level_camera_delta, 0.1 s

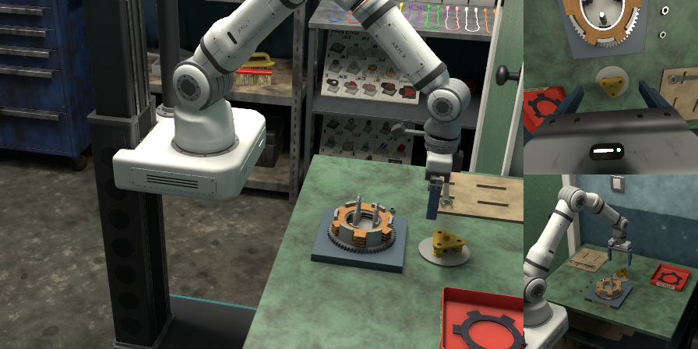R 358 761 1255, -1 100 1, 23 0 97, 103. Base. Camera 890, 0 49 87, 100 -1 0

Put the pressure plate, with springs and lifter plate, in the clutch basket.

R534534493500500499507 B500500500
